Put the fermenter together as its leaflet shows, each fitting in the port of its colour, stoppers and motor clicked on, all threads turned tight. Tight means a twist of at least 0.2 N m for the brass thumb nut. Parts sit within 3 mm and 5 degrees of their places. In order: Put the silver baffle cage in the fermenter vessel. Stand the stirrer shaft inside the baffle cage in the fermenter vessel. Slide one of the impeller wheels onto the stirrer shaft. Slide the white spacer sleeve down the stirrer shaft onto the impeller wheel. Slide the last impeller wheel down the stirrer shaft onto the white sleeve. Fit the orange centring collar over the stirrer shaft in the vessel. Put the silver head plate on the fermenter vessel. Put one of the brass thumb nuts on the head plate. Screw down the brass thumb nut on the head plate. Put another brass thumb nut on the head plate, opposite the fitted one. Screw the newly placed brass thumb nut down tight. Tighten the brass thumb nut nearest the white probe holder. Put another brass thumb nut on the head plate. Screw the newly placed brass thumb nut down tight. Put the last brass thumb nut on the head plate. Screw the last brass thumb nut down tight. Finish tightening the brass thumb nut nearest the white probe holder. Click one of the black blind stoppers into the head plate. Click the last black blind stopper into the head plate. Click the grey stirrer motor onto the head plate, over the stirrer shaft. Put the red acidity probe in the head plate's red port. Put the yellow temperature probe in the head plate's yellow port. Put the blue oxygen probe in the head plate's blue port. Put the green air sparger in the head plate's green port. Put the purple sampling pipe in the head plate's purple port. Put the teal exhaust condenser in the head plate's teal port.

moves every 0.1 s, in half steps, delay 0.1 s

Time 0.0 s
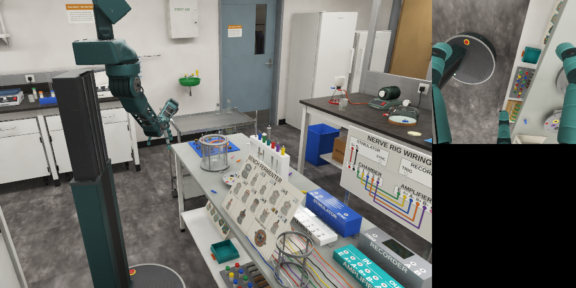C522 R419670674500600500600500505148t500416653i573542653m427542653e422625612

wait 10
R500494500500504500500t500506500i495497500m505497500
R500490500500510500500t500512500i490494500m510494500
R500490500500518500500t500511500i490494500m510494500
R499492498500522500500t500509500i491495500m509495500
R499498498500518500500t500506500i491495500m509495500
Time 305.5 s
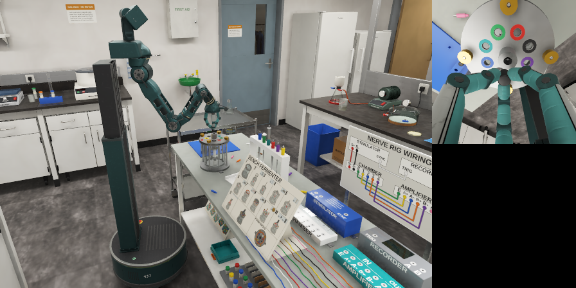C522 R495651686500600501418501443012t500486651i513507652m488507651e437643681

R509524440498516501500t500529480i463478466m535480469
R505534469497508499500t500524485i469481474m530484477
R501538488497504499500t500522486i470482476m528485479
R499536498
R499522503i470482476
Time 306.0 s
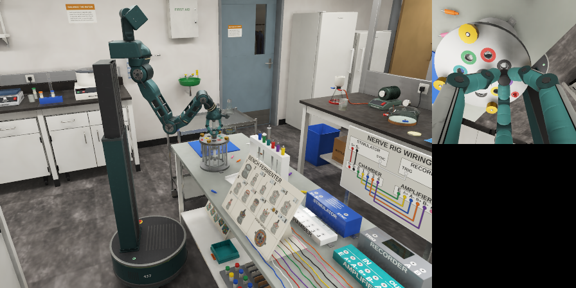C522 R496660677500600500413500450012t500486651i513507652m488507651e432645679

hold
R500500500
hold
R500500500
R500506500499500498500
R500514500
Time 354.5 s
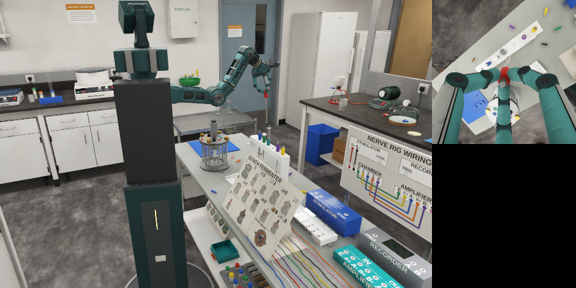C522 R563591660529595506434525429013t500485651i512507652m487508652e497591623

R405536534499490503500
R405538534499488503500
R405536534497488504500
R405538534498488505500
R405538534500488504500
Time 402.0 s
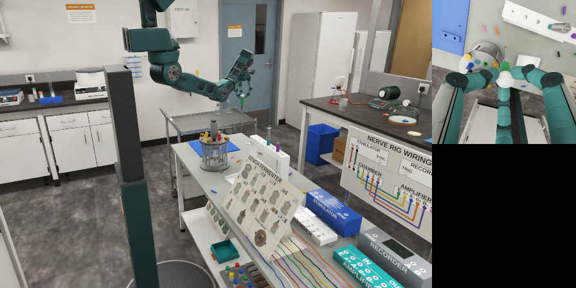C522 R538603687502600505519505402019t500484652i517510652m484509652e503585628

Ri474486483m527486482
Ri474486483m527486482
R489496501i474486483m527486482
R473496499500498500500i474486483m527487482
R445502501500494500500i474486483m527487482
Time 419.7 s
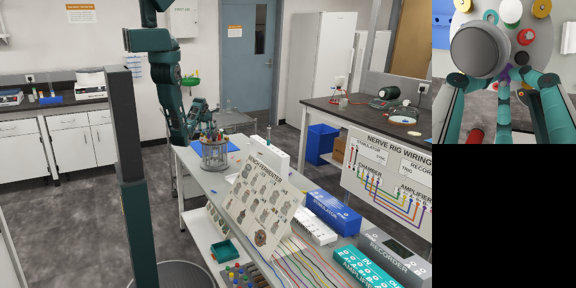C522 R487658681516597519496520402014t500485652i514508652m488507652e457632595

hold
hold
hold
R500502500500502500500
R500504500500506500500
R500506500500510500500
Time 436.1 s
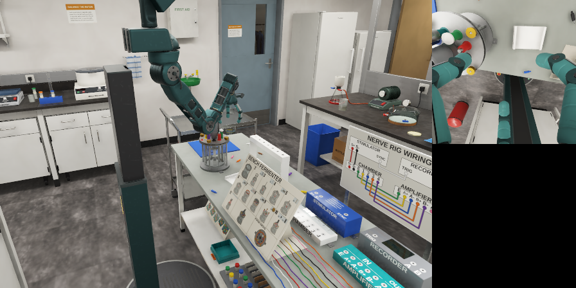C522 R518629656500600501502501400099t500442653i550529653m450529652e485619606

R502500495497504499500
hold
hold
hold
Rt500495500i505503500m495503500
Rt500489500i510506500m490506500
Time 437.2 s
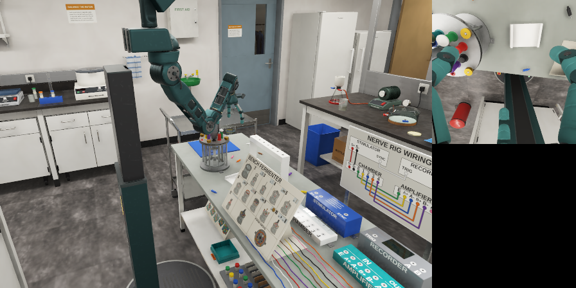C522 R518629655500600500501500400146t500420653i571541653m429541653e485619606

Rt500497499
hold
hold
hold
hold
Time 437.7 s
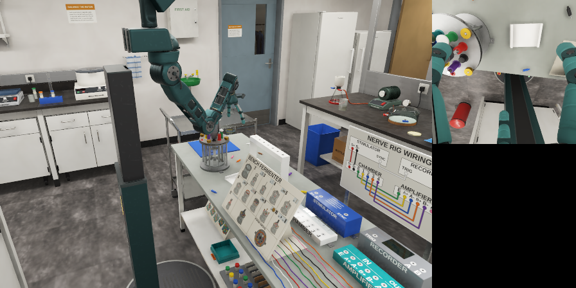C522 R518629655500600500501500400148t500415652i573542653m427542653e485619606

hold
hold
hold
hold
hold
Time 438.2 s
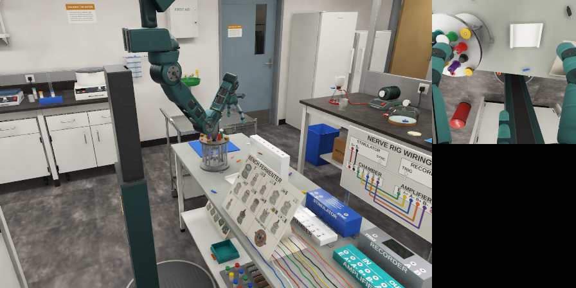C522 R518629655500600500501500400148t500416652i573542653m427542653e485619606

done
